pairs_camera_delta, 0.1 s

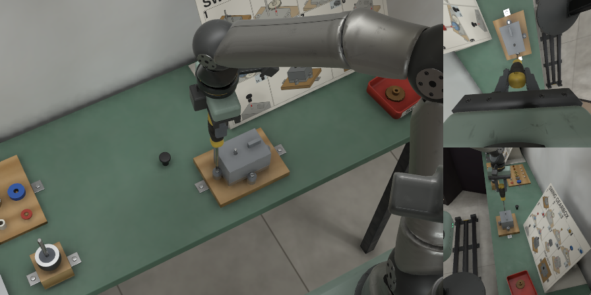R -7 -45 1312, -1 49 87, 30 83 -47, 31. Camera 1331, 1 -50 -86

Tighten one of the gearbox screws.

position x=+0 y=+0 z=+0 rotation rx=+0.3 ry=-14.1 rz=-24.2 grip=-6
